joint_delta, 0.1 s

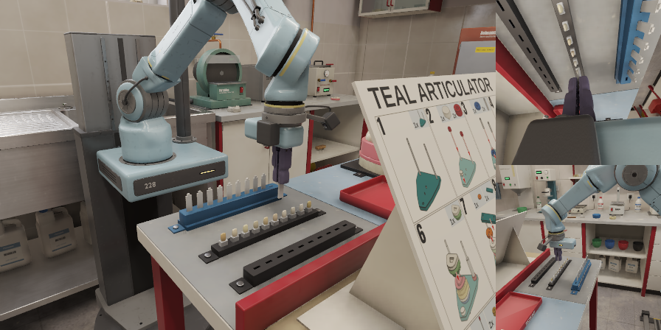R joints -24 44 -37 88 11 68 50, 628 12 95, 0 0 -100, -100 0 0, 2. Torso joints 531. Base. Camera 997 -348 283, -75 58 -32, 61 79 1

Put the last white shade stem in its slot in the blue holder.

R440454489595513447533498 B500500500
